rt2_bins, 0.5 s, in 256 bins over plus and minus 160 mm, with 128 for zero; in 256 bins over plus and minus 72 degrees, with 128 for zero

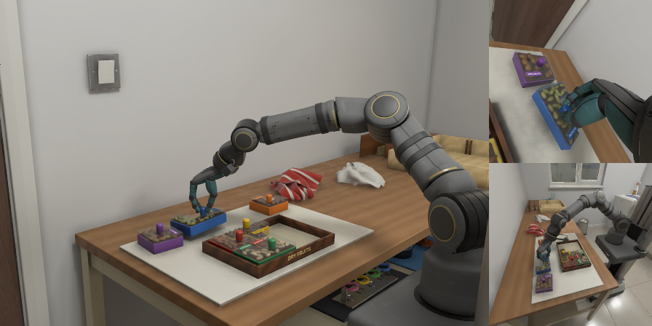R 630 140 76, 0 0 -100, 92 39 0, 9, tips 13 30 104, 20 51 105, 5 50 105. Base. Camera -282 884 498, 70 -67 -25, -69 -72 1

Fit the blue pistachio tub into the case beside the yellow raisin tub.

0 57 98 158 129 127 53 255 129 132 126 128 126 127 127 126 126 128 128 128
